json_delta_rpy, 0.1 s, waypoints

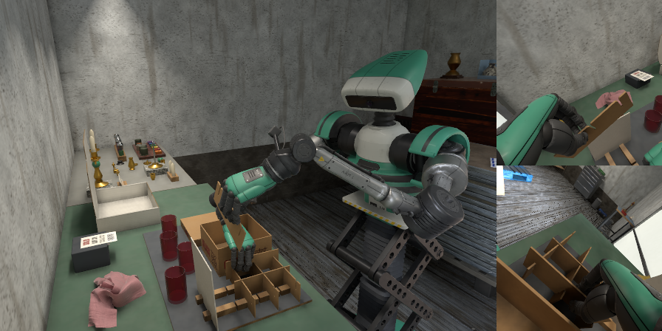R 568 -23 64, 1 4 -100, -6 100 4, 3, tips 16 33 125, 21 49 125, 4 53 124, -12 46 121, -26 46 108. L 669 113 323, 9 -38 -92, -97 16 -16, 0, tips 15 -37 124, 21 -53 125, 4 -51 125, -12 -49 122, -28 -49 109. Base. Camera 975 748 651, -46 -84 -29, -87 49 -2

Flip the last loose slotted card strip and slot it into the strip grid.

{"right": {"position": {"x": -1.9, "y": -4.5, "z": -17.3}, "rotation": {"roll": -1.0, "pitch": 1.9, "yaw": -0.3}, "grip": 0.15, "thumb": {"thumb_x": -1.2, "thumb_y": -4.0, "thumb_z": -0.7}, "index": {"index_x": 0.0, "index_y": 12.9, "index_z": 1.7}, "middle": {"middle_x": 0.0, "middle_y": 7.6, "middle_z": -0.1}, "ring": {"ring_x": 0.0, "ring_y": 9.7, "ring_z": 0.0}, "little": {"little_x": -1.3, "little_y": 13.5, "little_z": 2.6}}, "left": {"position": {"x": 3.4, "y": -0.2, "z": -1.5}, "rotation": {"roll": 0.0, "pitch": 0.1, "yaw": 0.0}, "grip": 0.01, "thumb": {"thumb_x": 0.0, "thumb_y": -4.2, "thumb_z": -1.3}, "index": {"index_x": -0.4, "index_y": 1.4, "index_z": 0.1}, "middle": {"middle_x": 0.2, "middle_y": 0.2, "middle_z": -0.1}, "ring": {"ring_x": 0.0, "ring_y": 2.0, "ring_z": -1.0}, "little": {"little_x": 0.1, "little_y": 0.0, "little_z": 0.0}}, "base": {"forward": 0.3, "left": -0.4, "turn_left": 0.0}}
